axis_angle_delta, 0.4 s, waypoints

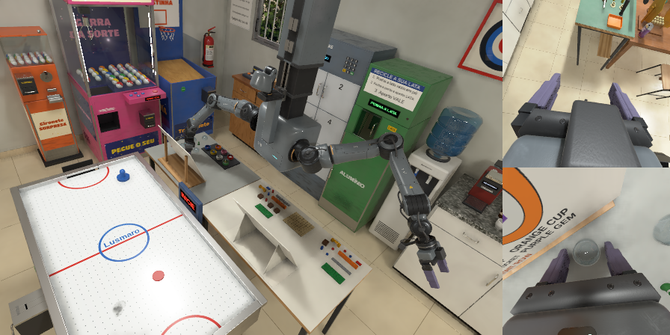R 200 -760 17, 10 -3 -99, -28 -96 0, 67. L -50 892 453, -10 70 -71, 99 14 0, 94. Base. Camera 968 933 1322, -52 -61 -60, -82 56 13

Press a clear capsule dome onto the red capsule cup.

right position: 0.0 0.0 0.0; gripper: 3.8
base: 0.0 0.0 0.0
